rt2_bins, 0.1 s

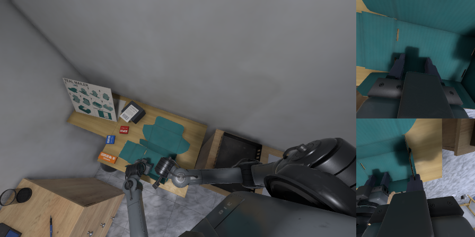R 247 -12 140, -7 -3 -100, -87 -48 8, 2. L 374 84 19, 12 -23 -97, -87 -49 1, 55. Base. Head -37 69. Camera 205 -34 988, 29 -22 -93, -61 -80 0

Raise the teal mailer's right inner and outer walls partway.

0 118 122 126 135 115 128 255 128 128 129 128 128 128 107 128 128 128 128 128
